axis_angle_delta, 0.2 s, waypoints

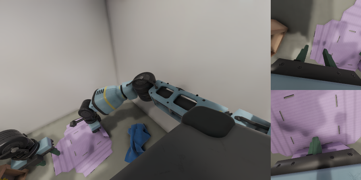R 515 22 14, 0 11 -99, 99 16 2, 0. L 476 236 47, 1 -5 -100, 15 -99 5, 50. Base. Camera 150 -46 583, 64 -41 -65, -55 -84 0

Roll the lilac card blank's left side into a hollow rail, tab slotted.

right position: 0.0 -0.6 -1.9; rotation: -0.77 0.51 -0.39 0.7
left position: 0.3 0.0 -0.1; rotation: 0.15 0.99 -0.06 0.1
base: 0.0 0.0 0.0
